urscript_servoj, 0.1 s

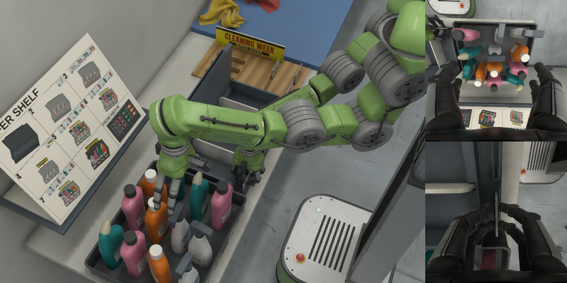R joints -54 28 17 38 149 100 23, 381 223 43, -1 -1 -100, -100 -2 1, 2, tips 18 -8 146, 18 10 146, -18 9 146, -18 -9 146. L joints 39 10 80 28 108 162 -21, 462 502 345, 0 0 -100, 0 100 0, 126, tips 18 74 147, 18 -74 147, -18 -74 147, -18 74 147. Torso joints 832. Base. Camera 125 1020 1311, 26 -55 -79, -90 -43 0
servoj([-0.9495, 0.4806, 0.2904, 0.6611, 2.6089, 1.7387, 0.3944]) # right
rq_move(251) # right
set_thumb([0.018, -0.008, 0.146]) # right
set_index([0.018, 0.010, 0.146]) # right
set_middle([-0.018, 0.009, 0.146]) # right
set_ring([-0.018, -0.009, 0.146]) # right
servoj([0.6725, 0.1790, 1.3939, 0.4802, 1.8789, 2.8269, -0.3655]) # left
rq_move(0) # left
set_thumb([0.018, 0.074, 0.147]) # left
set_index([0.018, -0.074, 0.147]) # left
set_middle([-0.018, -0.074, 0.147]) # left
set_ring([-0.018, 0.074, 0.147]) # left
set_torso([0.832])
set_base([0.000, 0.000, 0.0000])

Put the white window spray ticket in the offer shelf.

servoj([-0.9484, 0.4736, 0.3013, 0.6676, 2.6031, 1.7521, 0.3875]) # right
rq_move(245) # right
set_thumb([0.018, -0.009, 0.146]) # right
set_index([0.018, 0.012, 0.146]) # right
set_middle([-0.018, 0.011, 0.146]) # right
set_ring([-0.018, -0.011, 0.146]) # right
servoj([0.6722, 0.1783, 1.3951, 0.4798, 1.8785, 2.8273, -0.3657]) # left
set_base([0.000, 0.000, -0.0001])
